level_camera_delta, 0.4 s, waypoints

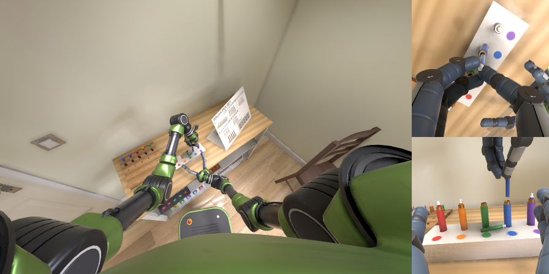R -82 841 360, -58 -26 77, 80 0 60, 126, tips 0 -75 146, 12 74 147, -12 74 147. L -94 791 451, -7 99 11, 87 11 -48, 0, tips 0 6 145, 12 -8 147, -12 -2 144. Base. Camera 939, 0 84 54, 100 0 0

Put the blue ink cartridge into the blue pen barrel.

R500500500500500500500t500500500i500500500m500500500 L498504501500500500500t500491496i500514494m500503498 B500500500
